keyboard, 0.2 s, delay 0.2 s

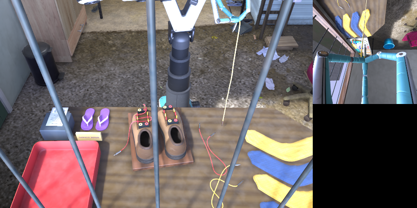R 288 504 853, 66 71 -26, 58 -25 78, 0, tips 0 -4 166, 5 3 167, -4 3 168. Base. Camera 1835, -1 72 69, 100 2 0

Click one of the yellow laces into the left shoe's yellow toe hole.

> a1 f12 w1 z26
